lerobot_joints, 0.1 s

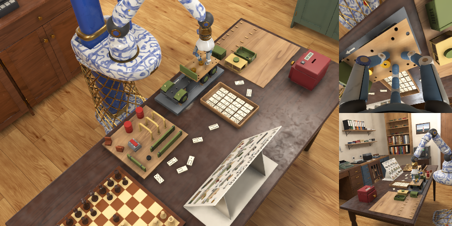R joints -34 30 3 115 -4 35 12, 397 247 110, 1 -1 -100, 88 47 1, 30, tips 0 -24 147, 20 11 147, -19 11 146. Torso joints 529. Base. Camera 1156 -805 1398, -42 42 -80, 76 65 -6
{"j1.pos": -34.0, "j2.pos": 29.7, "j3.pos": 3.1, "j4.pos": 114.9, "j5.pos": -3.8, "j6.pos": 35.2, "j7.pos": 11.9, "grip.pos": 21, "thumb_x.pos": 0.0, "thumb_y.pos": -23.6, "thumb_z.pos": 147.3, "index_x.pos": 19.9, "index_y.pos": 11.1, "index_z.pos": 146.9, "middle_x.pos": -19.0, "middle_y.pos": 11.3, "middle_z.pos": 146.4, "t1.pos": 529.4, "forward.pos": 0.0, "left.pos": 0.0, "turn_left.pos": 0.0}

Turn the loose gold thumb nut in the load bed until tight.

{"j1.pos": -34.3, "j2.pos": 27.8, "j3.pos": 3.2, "j4.pos": 118.7, "j5.pos": -3.8, "j6.pos": 33.1, "j7.pos": 12.4, "grip.pos": 19, "thumb_x.pos": 0.0, "thumb_y.pos": -19.2, "thumb_z.pos": 145.4, "index_x.pos": 19.8, "index_y.pos": 10.9, "index_z.pos": 146.6, "middle_x.pos": -19.1, "middle_y.pos": 11.6, "middle_z.pos": 146.6, "t1.pos": 529.4, "forward.pos": 0.1, "left.pos": 0.0, "turn_left.pos": 0.0}
